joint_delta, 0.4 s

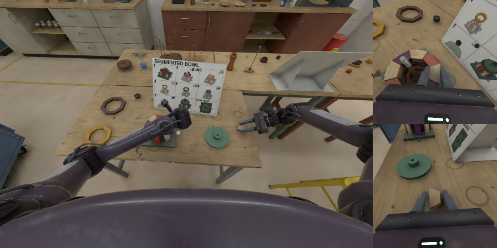R joints 69 59 -102 61 -41 55 -159, 517 -329 27, 10 79 -61, 99 -13 0, 41. L joints 37 25 -65 101 -8 -104 -75, 533 114 92, 54 48 -70, 66 -75 0, 26. Torso joints 744. Base. Head 0 56. Camera 127 -2 642, 56 0 -83, 0 -100 0

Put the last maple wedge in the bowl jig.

R500498499498500502500460 L501500496496498506501515 B500500500 E499500
